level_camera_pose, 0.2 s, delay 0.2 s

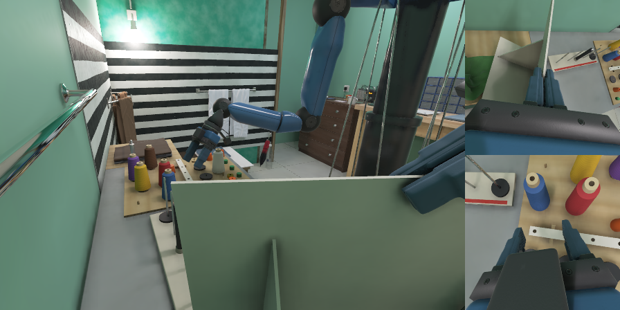R -138 322 778, -47 79 -40, -65 0 76, 64. L 153 90 168, -72 69 10, -4 -18 98, 7. Base. Camera 443, 1 36 93, 100 -2 0
R465580445453579460435500576064 L538522292428569510496482598007 B500500500

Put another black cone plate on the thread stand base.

R466577468459579454425500566064 L538522292428569510496482598000
